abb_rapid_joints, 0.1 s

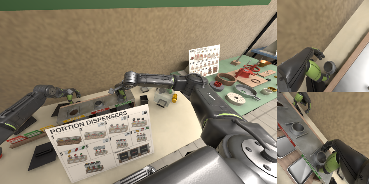R joints 76 35 -82 102 50 -67 51, 537 -77 149, 0 -1 -100, 94 35 0, 56, tips 15 11 124, 24 82 126, 7 82 126, -10 40 66, -22 39 59. L joints 71 34 -74 58 71 -49 3, 674 236 94, 0 1 -100, -94 34 0, 59, tips 15 -10 125, 24 -84 125, 6 -84 126, -10 -40 66, -22 -39 60. Torso joints 404. Base. Head -21 45. Camera 100 -29 615, 66 -26 -71, -37 -93 0
T_ROB_R: MoveAbsJ [75.9,35.2,-82.1,102.1,50.4,-67.1,50.8], vmax, fine, tool0;
T_ROB_R: g_MoveTo 55.6;
T_ROB_R: Set_thumb [14.9,11.4,124.5];
T_ROB_R: Set_index [23.7,82.0,125.6];
T_ROB_R: Set_middle [6.9,81.9,125.5];
T_ROB_R: Set_ring [-10.0,39.8,65.7];
T_ROB_R: Set_little [-21.5,39.3,59.2];
T_ROB_L: MoveAbsJ [70.8,33.5,-73.5,57.7,71.3,-49.1,3.2], vmax, fine, tool0;
T_ROB_L: g_MoveTo 59.1;
T_ROB_L: Set_thumb [15.2,-9.9,124.6];
T_ROB_L: Set_index [24.1,-83.8,125.2];
T_ROB_L: Set_middle [6.5,-84.3,125.6];
T_ROB_L: Set_ring [-10.0,-40.2,65.9];
T_ROB_L: Set_little [-21.6,-38.8,59.5];
Set_torso [403.7];
Set_base [0.0,0.0,0.0];
Set_head [-21.5,44.8];

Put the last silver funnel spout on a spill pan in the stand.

T_ROB_R: g_MoveTo 56.0;
T_ROB_R: Set_thumb [15.0,11.0,124.4];
T_ROB_R: Set_index [23.7,82.2,125.6];
T_ROB_R: Set_middle [6.9,81.8,125.5];
T_ROB_R: Set_ring [-10.3,40.1,65.0];
T_ROB_R: Set_little [-21.1,39.8,58.4];
T_ROB_L: MoveAbsJ [68.6,32.4,-73.4,55.6,70.9,-46.7,2.1], vmax, fine, tool0;
T_ROB_L: g_MoveTo 57.1;
T_ROB_L: Set_thumb [15.1,-12.5,124.6];
T_ROB_L: Set_index [24.0,-81.2,125.1];
T_ROB_L: Set_middle [6.5,-81.8,125.6];
T_ROB_L: Set_ring [-10.0,-40.3,65.2];
T_ROB_L: Set_little [-21.4,-38.8,59.5];
Set_base [0.0,0.1,0.0];
